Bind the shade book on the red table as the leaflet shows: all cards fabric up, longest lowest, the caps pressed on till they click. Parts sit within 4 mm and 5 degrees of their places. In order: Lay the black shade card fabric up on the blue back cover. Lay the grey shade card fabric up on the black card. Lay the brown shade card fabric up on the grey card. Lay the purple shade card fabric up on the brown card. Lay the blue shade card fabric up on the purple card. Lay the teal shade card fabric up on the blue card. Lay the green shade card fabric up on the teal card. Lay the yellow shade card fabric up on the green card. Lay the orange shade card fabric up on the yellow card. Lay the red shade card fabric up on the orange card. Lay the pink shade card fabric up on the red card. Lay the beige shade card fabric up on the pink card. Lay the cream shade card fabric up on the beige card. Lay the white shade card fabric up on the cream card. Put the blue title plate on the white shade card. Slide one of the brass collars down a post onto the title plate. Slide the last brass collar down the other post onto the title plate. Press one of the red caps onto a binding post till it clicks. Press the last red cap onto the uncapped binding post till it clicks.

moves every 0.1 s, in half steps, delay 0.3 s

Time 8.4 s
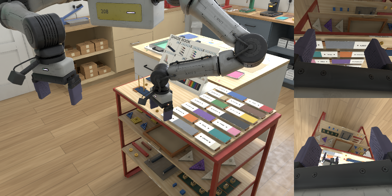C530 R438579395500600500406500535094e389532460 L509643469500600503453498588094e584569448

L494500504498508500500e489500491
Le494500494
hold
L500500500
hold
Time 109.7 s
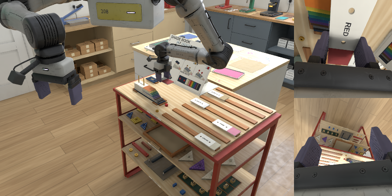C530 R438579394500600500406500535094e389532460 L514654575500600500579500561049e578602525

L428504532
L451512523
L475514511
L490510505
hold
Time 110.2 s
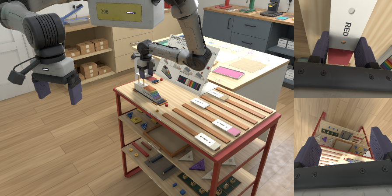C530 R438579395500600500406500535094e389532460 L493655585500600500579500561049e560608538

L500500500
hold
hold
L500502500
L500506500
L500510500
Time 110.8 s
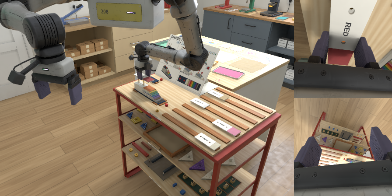C530 R438579394500600500406500535094e389532460 L492657585500600500579500561049e558609538

L500510500
L500512500
L500516500
L500526500
L500538500
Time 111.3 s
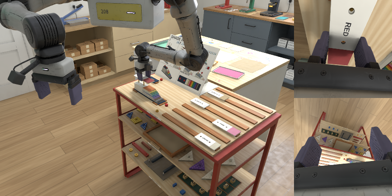C530 R438579394500600500406500535094e389532460 L492659585500600500579500561049e558609538

L500542500
L500538500
L500524500
L500512500
hold
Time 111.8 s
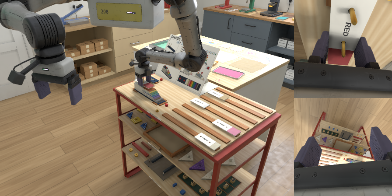C530 R438579394500600500406500535094e389532460 L492669585500600500579500561049e556610537

hold
L500500500500500500518
hold
hold
hold
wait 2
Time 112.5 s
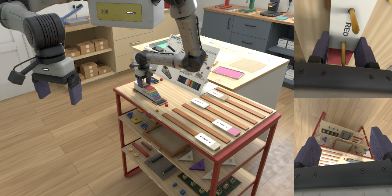C530 R438579394500600500406500535094e389532460 L492670585500600500579500561053e556610537

L500498500
L502488498
L508476494
L527468474e531496474
L548468455
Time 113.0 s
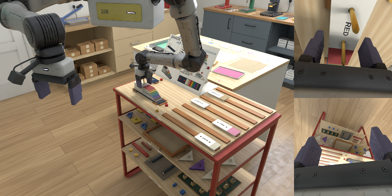C530 R438579394500600500406500535094e389532460 L492670585500600500579500561067e556610537

L564482436
L574494430
L578502425
L578504425
L578506425e568462424
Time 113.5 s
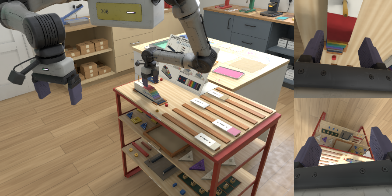C530 R438579395500600500406500535094e389532460 L503663574500600500579500561067e567608528

L578504425
L578504423
L578504425
L578504425
L578506425
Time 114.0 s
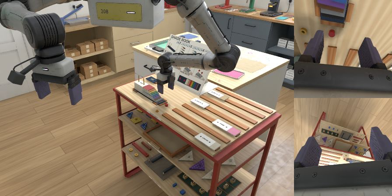C530 R438579394500600500406500535094e389532460 L527664551500600500579500561067e590595505

L578506425500502500500
L578504425
L578504425
L578504425
L578504425
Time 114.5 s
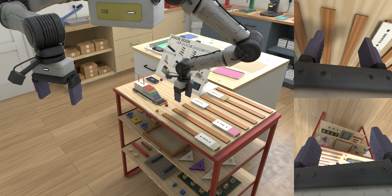C530 R438579394500600500406500535094e389532460 L548665530500600500580500561067e604576489

L578504425
L578504425
L576504426
L578504425
L578504425
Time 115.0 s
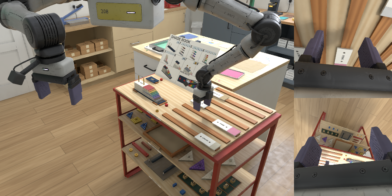C530 R438579394500600500406500535094e389532460 L568666512500600500580500561067e611560482

L572508430
L563512440
L542516460
L523516479
L508510492
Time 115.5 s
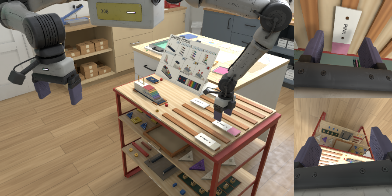C530 R438579394500600500406500535094e389532460 L590668490500600500580500561067e614545477

hold
hold
hold
hold
L500510502
L500522502
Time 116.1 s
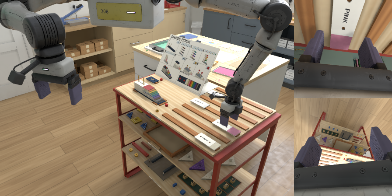C530 R438579394500600500406500535094e389532460 L593671487500600500580500561067e613546476

L498534502
L498542500
L498538500e488536499
L500526500e490524495
hold
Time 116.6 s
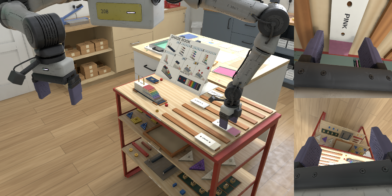C530 R438579394500600500406500535094e389532460 L593678487500600500580500561067e612552477

L500502500
hold
L500500500500500500460
L500500500500500500460
L500500500500500500460
hold
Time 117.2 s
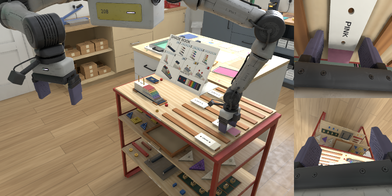C530 R438579394500600500406500535094e389532460 L593681487500600500580500561067e610556476

hold
L500500500500500500460
L500500500500500500460
L500500500500500500490
L500492500500500500490
L498480502500500500490
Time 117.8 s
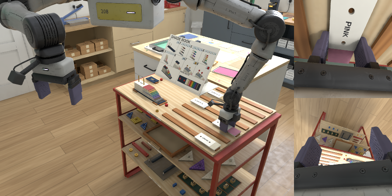C530 R438579394500600500406500535094e389532460 L593681487500600500580500561050e610556476

L487466515
L468454532
L447456549
L434464564
L424472572
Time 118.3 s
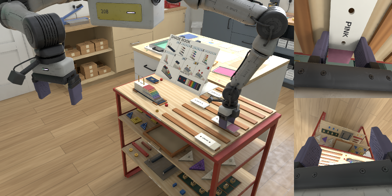C530 R438579394500600500406500535094e389532460 L589674491500600500580500561050e612551477

L422476575
L422476575
L422476577
L422478577
L422482575
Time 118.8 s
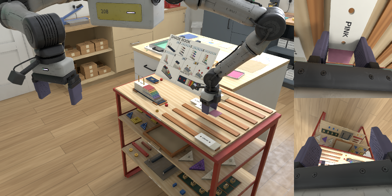C530 R438579394500600500406500535094e389532460 L569665510500600500580500560050e611556480

L422482575e472570532
L422482575e466574536
L420484575e463576546
L422486577e457576555
L422486577
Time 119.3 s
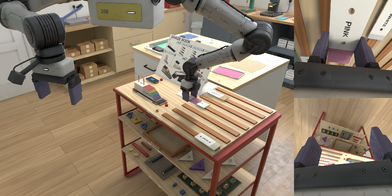C530 R438579394500600500406500535094e389532460 L550660529500600500580500560050e607570487

L422488575
L420490577
L420490577
L420492577
L422494575e426548572
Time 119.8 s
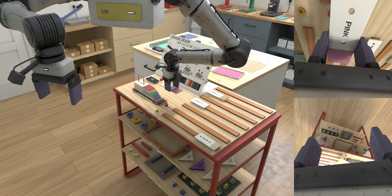C530 R438579394500600500406500535094e389532460 L528657550500600500580500561050e595590502

L420494577e422542571
L420494577e422532573
L426496572e426522570
L432502564e431516562
L447506549e445510547
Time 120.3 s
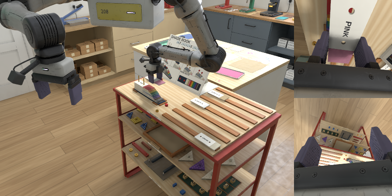C530 R438579394500600500406500535094e389532460 L506655572500600500580500561050e575604523

L468512530e463506526
L487512515
L496508504
hold
L500500500
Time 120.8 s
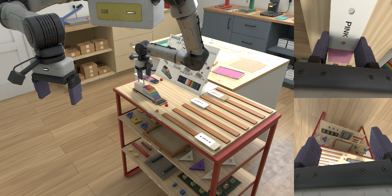C530 R438579395500600500406500535094e389532460 L492656585500600500580500560050e559608538

hold
L500500500
L500502500
L500506500
L500510500
L500512500
L500514500
L500520500
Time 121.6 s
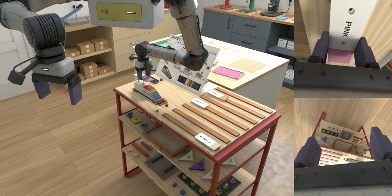C530 R438579394500600500406500535094e389532460 L492657586500600500580500561050e558609538

L500528500
L500534500
L500536500
L500528500
L500516500
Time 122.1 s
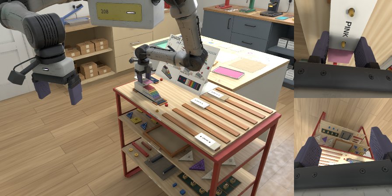C530 R438579394500600500406500535094e389532460 L492664586500600500580500561050e557609537

L500506500
hold
hold
L500500500500500500518
hold
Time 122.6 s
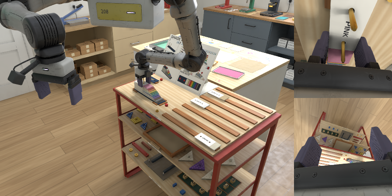C530 R438579394500600500406500535094e389532460 L492669586500600500580500561050e556610537

hold
hold
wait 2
L502494498
L504482498
L522470493
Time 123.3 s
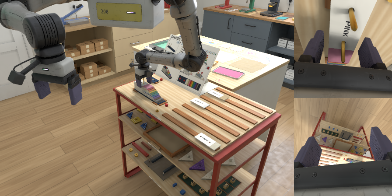C530 R438579394500600500406500535094e389532460 L492669586500600500580500561068e556610537

L551466481
L579476471
L594492465e577476450
L600502462e579472443
L602506460e579464443
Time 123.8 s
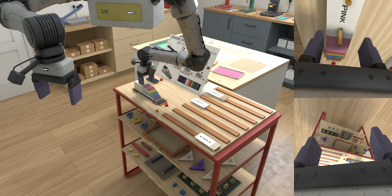C530 R438579395500600500406500535094e389532460 L499662582500600500580500561068e567607533

L604506462500498500500e575458444
L604506462e571452444
L604508460e567450446
L604506460e561446448
L604506462e555444451
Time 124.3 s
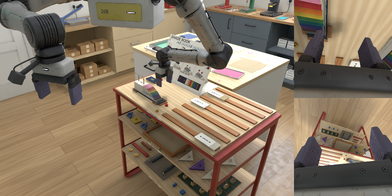C530 R438579395500600500406500535094e389532460 L524663573500600500579500561068e584599520

L604506464e549442453
L604506466
L606506470
L607506478
L609506484
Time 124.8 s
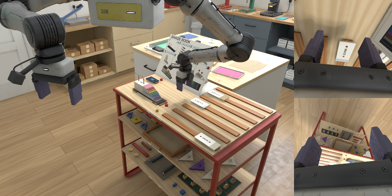C530 R438579394500600500406500535094e389532460 L556665561500600500579500561068e603580503

L608506498
L605506516
L596506535e505494514
L581508549
L557514547
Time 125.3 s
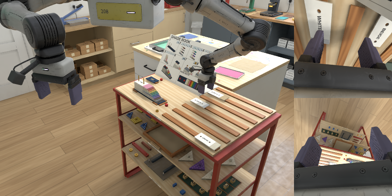C530 R438579394500600500406500535094e389532460 L586667557500600500579500561068e610568499

L534518534
L517516515
hold
hold
hold
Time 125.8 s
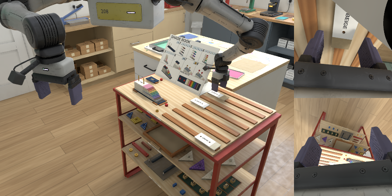C530 R438579395500600500406500535094e389532460 L602670567500600500579500561068e609571505

L498510498
L498522498
L496534496
L496542496
L498536496
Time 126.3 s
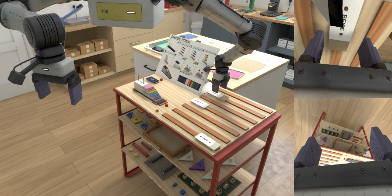C530 R438579394500600500406500535094e389532460 L603673568500600500579500561068e608573506

L500524500
L502512500
hold
hold
L500498500498500500460
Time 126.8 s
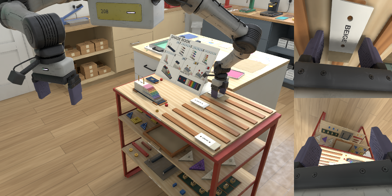C530 R438579394500600500406500535094e389532460 L602681567500600500579500561068e605577509

L500500500498500500460
L500500502500500500460
hold
hold
L500500500500500500460
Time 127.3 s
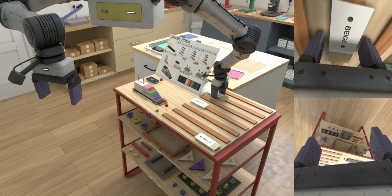C530 R438579395500600500406500535094e389532460 L602681567500600499579500561068e605577509

L500500500500500500460
L500500500500500500490
L500498500500500500490
L500488498500500500490
L498474492
L487458475
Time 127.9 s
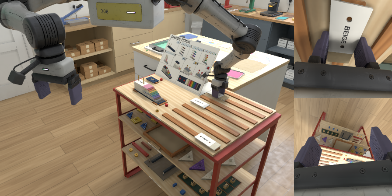C530 R438579394500600500406500535094e389532460 L602681567500600500579500561049e605577509

L475448455
L464452434e521456443
L456460422e515458439
L447464417
L441466419
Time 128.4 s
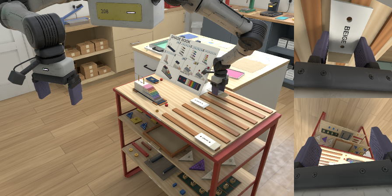C530 R438579394500600500406500535094e389532460 L598671560500600500579500561049e611568499

L430468430
L418468441
L410470461
L403474482
L398482506
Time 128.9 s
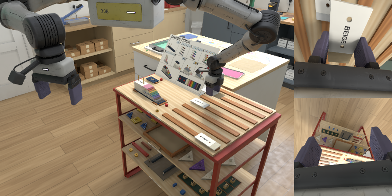C530 R438579394500600500406500535094e389532460 L581661539500600500579500561049e613558488

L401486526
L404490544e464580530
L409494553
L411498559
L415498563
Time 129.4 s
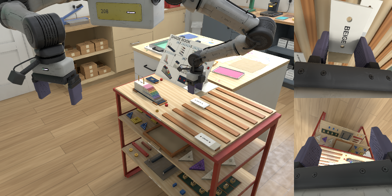C530 R438579394500600500406500535094e389532460 L555655539500600500579500561049e607572492

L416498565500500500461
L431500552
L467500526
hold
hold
